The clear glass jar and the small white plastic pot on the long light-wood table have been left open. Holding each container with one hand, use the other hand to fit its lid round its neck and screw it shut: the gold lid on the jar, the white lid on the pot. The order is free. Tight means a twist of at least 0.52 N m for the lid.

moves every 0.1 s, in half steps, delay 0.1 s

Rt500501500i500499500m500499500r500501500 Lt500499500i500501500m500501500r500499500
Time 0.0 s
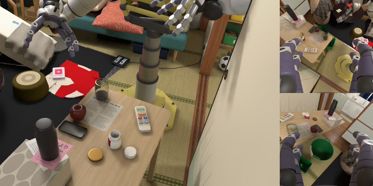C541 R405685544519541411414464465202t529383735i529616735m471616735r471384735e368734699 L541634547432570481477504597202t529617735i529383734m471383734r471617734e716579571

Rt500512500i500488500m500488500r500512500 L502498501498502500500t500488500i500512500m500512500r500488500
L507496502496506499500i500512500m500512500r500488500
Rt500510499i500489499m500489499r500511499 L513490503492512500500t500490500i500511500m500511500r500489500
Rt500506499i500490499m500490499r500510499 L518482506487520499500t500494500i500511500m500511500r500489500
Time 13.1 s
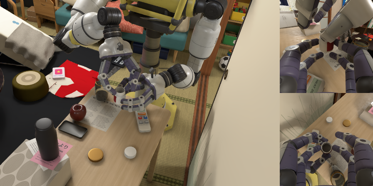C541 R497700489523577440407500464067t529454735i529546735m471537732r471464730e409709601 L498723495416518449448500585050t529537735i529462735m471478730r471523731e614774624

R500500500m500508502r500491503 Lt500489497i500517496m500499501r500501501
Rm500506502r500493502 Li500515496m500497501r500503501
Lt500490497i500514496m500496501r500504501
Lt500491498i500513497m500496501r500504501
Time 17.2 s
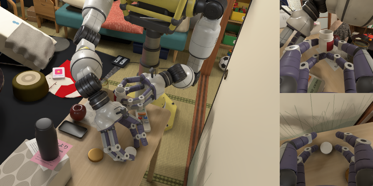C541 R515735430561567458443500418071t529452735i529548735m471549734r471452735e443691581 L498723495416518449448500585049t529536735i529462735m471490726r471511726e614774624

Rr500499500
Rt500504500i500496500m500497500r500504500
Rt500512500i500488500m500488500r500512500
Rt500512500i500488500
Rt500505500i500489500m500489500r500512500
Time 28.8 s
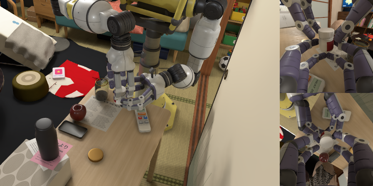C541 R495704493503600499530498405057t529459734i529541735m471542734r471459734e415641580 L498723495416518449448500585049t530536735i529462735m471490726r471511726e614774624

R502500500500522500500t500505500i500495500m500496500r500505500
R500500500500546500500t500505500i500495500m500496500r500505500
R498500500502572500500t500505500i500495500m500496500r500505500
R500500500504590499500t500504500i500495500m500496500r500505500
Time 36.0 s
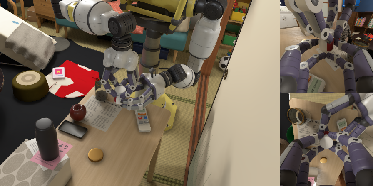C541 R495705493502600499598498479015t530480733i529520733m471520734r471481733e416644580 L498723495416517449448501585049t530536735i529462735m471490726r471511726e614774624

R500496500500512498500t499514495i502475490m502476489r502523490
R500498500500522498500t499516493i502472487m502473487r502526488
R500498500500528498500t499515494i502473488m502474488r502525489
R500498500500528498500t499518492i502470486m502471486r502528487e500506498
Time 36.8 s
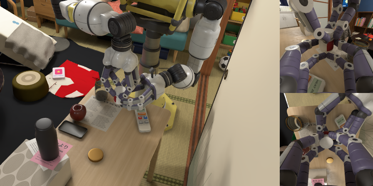C541 R495705493502600500591498459015t530480733i529520734m471520734r471481733e417645579 L498723495416517449448501585049t530536735i529462735m471490726r471511726e614775624

Rt499512495i501478491m501479491r501520492
Rt499504498i500492497m500493497r500507497
Rt500499500i500501500m500501500r500499500
Rt500497500i500503500m500503500r500498500
Rt500496500i500504500m500504500r500496500
R500498500t499487501i500512500m500513500r500487500
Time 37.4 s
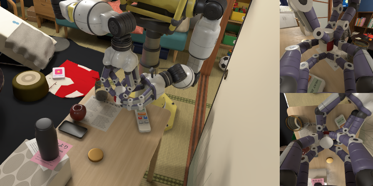C541 R495705493502600499591497459020t530478733i529523734m471523734r471479734e416645580 L498723495416517449448501585049t530536735i529462735m471490726r471511726e614774624

Rt499486501i500513500m500514500r500485500
Rt500493501i500510500m500508500
Ri500502500r500497500
Rt500502500m500499500r500501501
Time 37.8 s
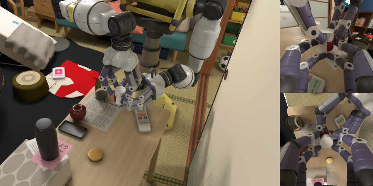C541 R495705493503600499591497459046t529464734i529536734m471536734r471465734e416645580 L498723495416518449448500585049t530536735i529462735m471490726r471511726e614774624

hold
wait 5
R500502500
hold
hold
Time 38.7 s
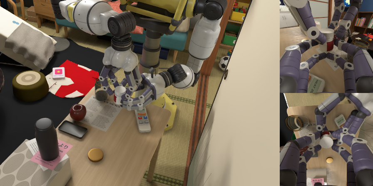C541 R495705493503600499591497459043t530466734i529535734m471535734r471465735e416645580 L498723495416518449448500585049t530536735i529462735m471490726r471511726e614774624

hold
R500498500500476500500
R500500500498450500500
R500500500498424500500e495472503
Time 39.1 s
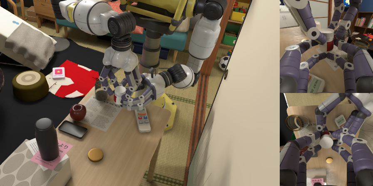C541 R495705493503600499593497464043t530466734i529535734m471535734r471465735e416645580 L498723495416518449448500585049t530536735i529462735m471490726r471511726e614774624

R500500500496410501500 Li501542484
R500496498496402501500 Li501542484
R500502502498400500500 Li501542484
R500500498498402500500 Li501542484
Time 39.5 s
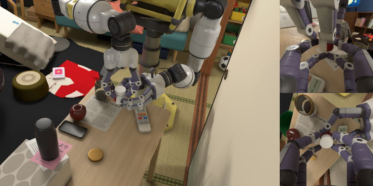C541 R496705493503600499597498525043t530466734i529535734m471535734r471465735e415641580 L498723495416518449448500585049t530536735i529462735m471490726r471511726e614773625

R500496500496402501500 Li501542484
R500498500496402501500 Li501542484
R500502500496404501500 Li501542484
R500500500496406501500 Li501542484
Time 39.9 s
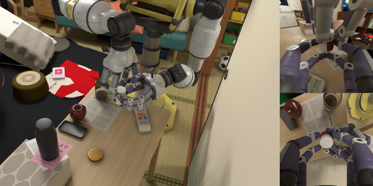C541 R495705493503600499558499582043t530466734i529535734m471535734r471465735e415640580 L498723495416518449448500585049t530536735i529462735m471490726r471511726e614773625

R500498500496420501500 Li502542484
R500498500498440500500 Li502542484
R502500500498470500500 Li502542484
Li502542484
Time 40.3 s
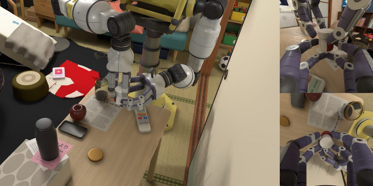C541 R495705493503600499503501600043t530466734i529535734m471535734r471465735e415640580 L498723495416518449448500585049t530536735i529462735m471490726r471511726e614773625

Li502542484
Li502542484
R498500500500500500500t500504500i500496500m500496500r500505500 Li502542484
Li502542484
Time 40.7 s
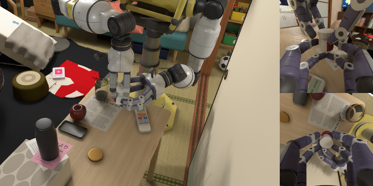C541 R496705493503600499499501600043t530466734i529535734m471535734r471465735e415640580 L498723495416518449448500585049t530536735i529462735m471490726r471511726e614773625

R500500500t500504500i500496500m500496500r500505500 Li502542484
Rt500504500i500496500m500496500r500505500 Li502542484
Rt500504500i500496500m500496500r500505500 Li502542484
Rt500504500i500496500m500496500r500505500 Li502542484
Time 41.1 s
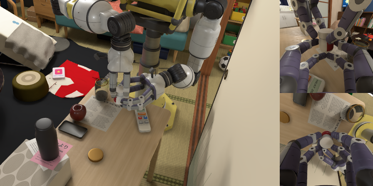C541 R495705493503600499499501600033t530471734i529530734m471530734r471471735e415640580 L498723495416518449448500585049t530536735i529462735m471490726r471511726e614773625

Rt500504500i500496500m500496500r500505500 Li502542484
Rt500504500i500496500m500496500r500505500 Lt499470489i502542484
Rt500504500i500496500m500496500r500501499 Li502542484
Rt500504500i500496500m500501500r500500499 Li502542484
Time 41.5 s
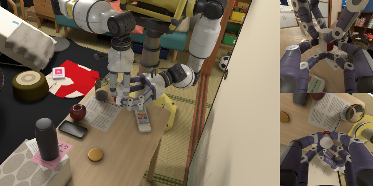C541 R495705493503600499499501600023t530476734i529525734m471526734r471477735e415640580 L498723495416518449448500585049t530536735i529462735m471490726r471511726e614773625

Rt500505498i500491497m500491497r500511496 Li502542484
Rt500513494i500479491m500479491r500524491 Li502542484
Rt500517492i500474488m500473488r500529488 Li502542484
Rt500518492i500471487m500472488r500530487 Li502542484
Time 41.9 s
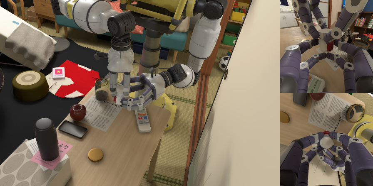C541 R495705493503600499499501600017t530480733i529522734m471522733r471480734e415640580 L498723495416517449448500585049t529536735i529462735m471490726r471511726e614773625

R500498500500506500500t499519492i500469486m500470487r500533485 Li502542484
R500498500502524500500t499520491i500467484m500468485r500535483 Li502542484
R500498500502548500500 Li502542484
R500498500502574500500 Li502542484
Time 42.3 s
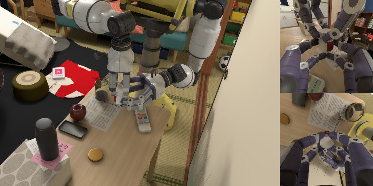C541 R495705493503600499506501600014t530482732i529521733m471521733r471481733e415640580 L498723495416517449448500585049t529536735i529462735m471490726r471511726e614773625

R500498500502590500500 Li501542484
R500496500504594499500i500468485r500534484 Li501542484
R500498500504584499500 Lt501472490i501543483
R500498502504572499500 Li501544482
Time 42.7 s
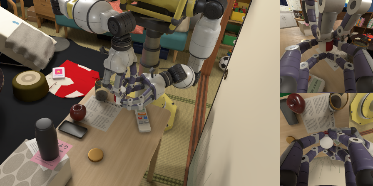C541 R495705492503600498560500580013t530482732i529520733m471521733r471482733e415640580 L498722495415517450449500586049t529534734i529460736m471490726r471511726e615773624

R500498502504560499500 Lt501475492i501545482
R500498502501546498500 Li501546482
R500498500501534498500
R494498500500520500500 Li501545481
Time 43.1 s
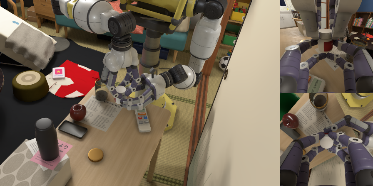C541 R496705493503600499587498550012t530482732i529520733m471520732r471482733e415640580 L498723495415517451450501587048t530534734i529460736m471490726r471511726e616774622

Li501544482
R496498499
hold
Rt499513494i500479491m500479491r500522490 Li501544482
Rt500503499i500495498m500495498r500505498 Li501544482
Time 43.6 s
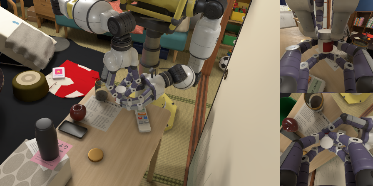C541 R496705493504600499590497543013t530482732i529520733m471521733r471482733e415640580 L498723495415518450450501586048t530534734i529461736m471490726r471511726e615773622

Rt500499500i500501500m500501500r500499500 Li501544482
Rt500496500i500503500m500503500r500496500 Li501544482
Rt500493500i500506500m500506500r500490500 Li501544482
Rt499479501i500522501m500520500r500476500 Li501544482
Rt499476502i500531501m500528500r500469500
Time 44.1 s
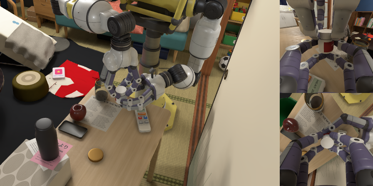C541 R495705493503600499591498542025t530475733i529526733m471529733r471475734e415640580 L498723494416518449449500586047t530535734i529462735m471490726r471511726e615773623

Ri500530500m500524500r500481500 Lt500473491i501543483
Ri500509501m500507501r500493501 Li501542483
Ri500497501m500497501r500501501 Li501542483
Rt500499500i500493501 Li501542483
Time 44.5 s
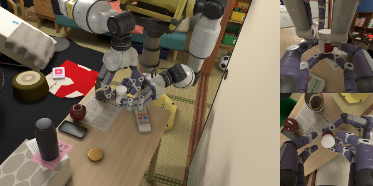C541 R495705493503600499591498542075t530454735i529554734m471552734r471451734e415640580 L498723495416518449448500585047t530536735i529463735m471490726r471511726e614773625

Rt500499500 Li501542483
Ri500498500 Li501542484
Li501542484
Li501542484
R500496500 Li501542484
R500484500 Li502542484
R500470500500496500500 Li502542484
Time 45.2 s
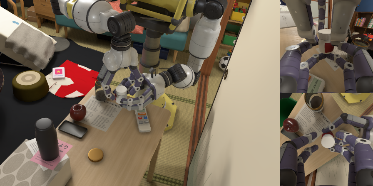C541 R495705493503600499591498542070t530453735i529548735m471548735r471452735e415640580 L498723495416518449448500585047t530536735i529463735m471490726r471511726e614773625

R500458500496484499500 Li502542484
R500456500489468499500 Li502542484
R498464500481442499500 Li502542484
R500474500475420500500 Li502542484
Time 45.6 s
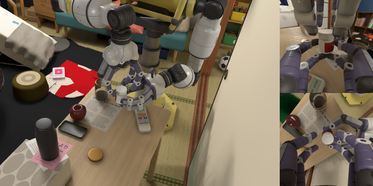C541 R495697492504600496585499552070t530453735i529548735m471548735r471452735e414636581 L498723495416517449448500585047t530536735i529463735m471490726r471511726e614773625

R498482500472410503500 Lt499472490i502542484
R498486500470410506500 Li502542484
R499486502468410510500 Li502542484
R499488502466410513500 Li502542484
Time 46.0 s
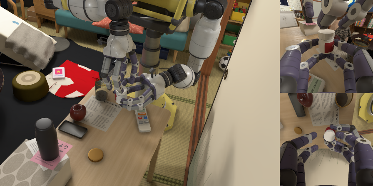C541 R496693492509598480540515590070t530453735i529548735m471548735r471452735e403636586 L498723495416517449448500585047t529536735i529463735m471490726r471511726e614773625

R498490500465412517500 Li502542484
R498490499464414520500 Li502542484
R500492500463416524500 Lt501472490i502542484
R500492500462418528500 Li501542484
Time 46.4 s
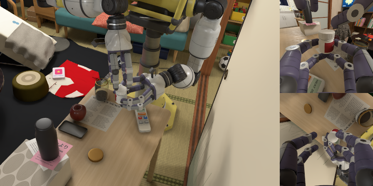C541 R496690491514592463476539589070t530453735i529548735m471548735r471452735e392637592 L498723495416517449448500585047t529536735i529463735m471490726r471511726e614773625

R498494500459420533500 Li501542484
R498496500460422535500 Li501542484
R498500500459422540500 Li501542484
R500506498462422545500 Li501542484
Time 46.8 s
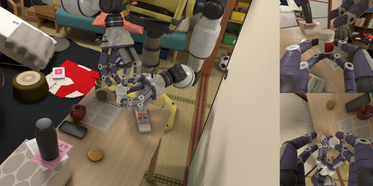C541 R496688490520583448424546545070t530453735i529548735m471548735r471452735e383638599 L498723495416517449448500585047t530536735i529463735m471490726r471511726e614773625

R500516498465422550500 Li501542484
R501524498472426553500 Li501541484
R500530498479438547500 Li501541484
R500534498487452536500 Li501542484
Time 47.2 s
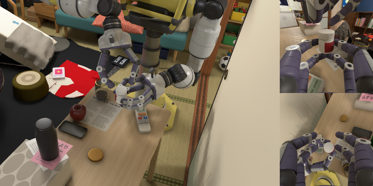C541 R496691489523576440403518486070t530453735i529548735m471548735r471452735e378636603 L498723495416517449448500585047t530536735i529463735m471490726r471511726e614773625

R500536498495474520500 Li501542484
R500534498 Li501542484
R500528500500500500500 Li502541484
R499520502 Li502541484
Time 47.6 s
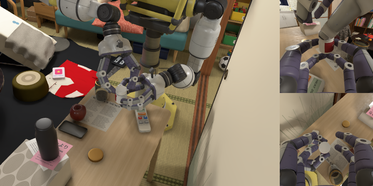C541 R496698489523577440407499463070t530453735i529548735m471548735r471452735e378636603 L498723495416518449448500585047t530536735i529463735m471490726r471511726e614773625

Li502541484
R500500500 Li502542484
Li502542484
Li502541484
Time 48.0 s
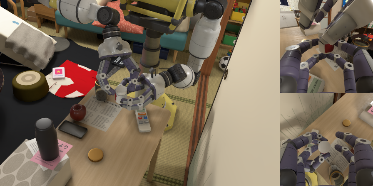C541 R496700489523577440407500463070t530453735i529548735m471548735r471452735e377638603 L498723495416518449448500585047t530536735i529463735m471490726r471511726e614773625

Li502541484
R504498501 Li502541484
R509498502 Li502541484
R511498501 Li502541484
R509498502 Li502541484
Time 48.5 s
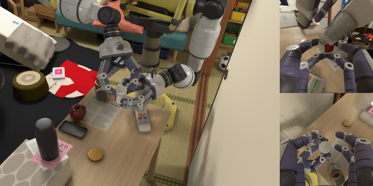C541 R497700489523577440407500463070t530453735i529548735m471548735r471452735e378638603 L498723495416518449448500585047t530536735i529463735m471490726r471511726e614773625

Li502541484
Li502541484
Li502541484
Li502541484
Rt500509500i500491500m500492500r500509500 Li502541484
Rt500512500i500487500m500488500r500512500 Li502541484
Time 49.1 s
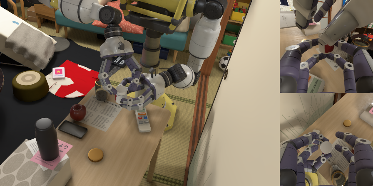C541 R498700490523577440407500463070t530453735i529548735m471548735r471452735e378638602 L498723495416518449448500585047t530536735i529463735m471490726r471511726e614773625

Rt500512500i500487500m500488500r500513500 Li502541484
Rt500505500i500494500m500495500r500506500 Li502541484
Ri500498499r500502499 Li502541484
Rt500505498i500492497m500491497r500510497 Li502541484
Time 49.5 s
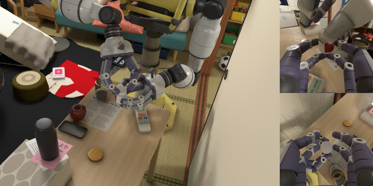C541 R498700490523577440407500463043t530466735i529534735m471538735r471462735e378638602 L498723495416518449448500585047t530536735i529463735m471490726r471511726e614773625

Rt500510496i500484494m500482494r500518494 Li502541484
Rt500515494i500478492m500475491r500526491 Li502541484
Rt500510497i500485495m500476493r500525492 Li502541484
Rt500504499i500494499m500478494r500523493 Li502541484
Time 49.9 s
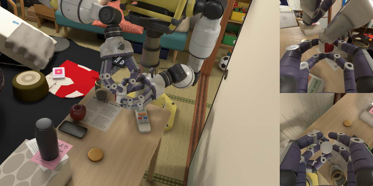C541 R498700490523577440407500463012t530479730i529516728m471536734r471463734e378638602 L498723495416518449448500585047t530536735i529463735m471490726r471511726e614773625

Rt500488505i500518507m500496500r500505500 Li502541484
Rm500495501r500506500 Li502541484
Ri500515505r500507500 Li502541484
Rm500492500r500509499 Li502541484
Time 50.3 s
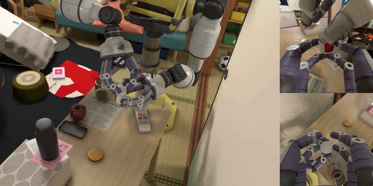C541 R498700490523577440407500463034t530469734i529529734m471537735r471462735e378638602 L498723495416518449448500585047t530536735i529463735m471490726r471511726e614773624

Rm500491499r500510499 Li502541484
Rm500490498r500511498 Lt500481494i501528491m500508497r500492497
Rm500490497r500512497 Lt500496499i500507499m500502500r500498500
Rm500489497 Lt500502500i500499500m500499500r500501500
Rm500488496r500513496 Lt500503500i500497500m500497500r500503500
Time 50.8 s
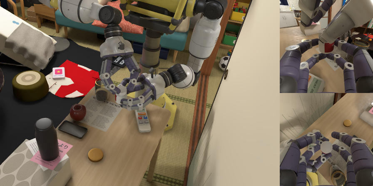C541 R498700490523577440407500463038t530468734i529532734m471537736r471463736e378638602 L498723495416518449448500585049t530536735i529462735m471490727r471511727e614773625

Rm500487496r500514496 Lt500506499i500495499m500490501r500510501
Rm500486496r500515495 Lt500517499i500483499m500470505r500529505
Rr500516495 Lt500513500i500486499m500469506r500530506
Rm500485496r500517495 Lt500505500i500494500m500475505r500524505
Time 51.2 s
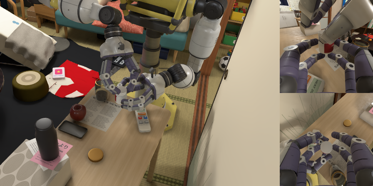C541 R498700490523577440407500463038t530468734i529532734m471537736r471463736e378638602 L498723495416517449448500585065t530545734i529455735m471477729r471524729e614773625

Rm500484495 Lt500498500i500502500m500487503r500512503
Rm500483495r500518494 Lr500506501
Rm500482494r500519494 Li500502500m500497501
Rr500520493 Lm500498500r500502500
